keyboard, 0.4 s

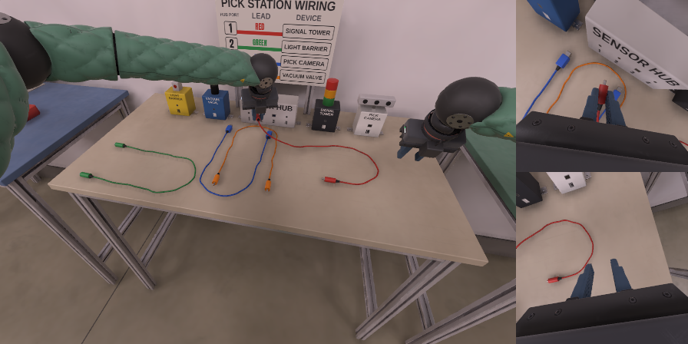R 391 390 477, 11 90 42, 97 0 -25, 32. L -2 431 741, -5 90 43, 99 0 13, 14. Camera 1383, 0 69 73, 100 0 0

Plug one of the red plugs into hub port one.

L> a40 f17 w26 e14 x14
